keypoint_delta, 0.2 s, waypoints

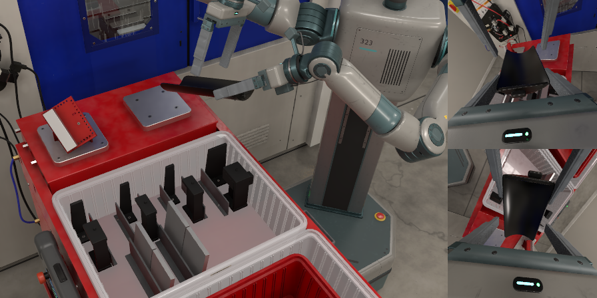R 2 813 1166, -25 94 -25, -52 -35 -78, 128. L 58 845 1114, -79 56 27, 52 35 78, 121. Camera 1286, 3 69 73, 100 -4 0

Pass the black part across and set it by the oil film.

R500513493501499503503502500 L500500500495496492505503508
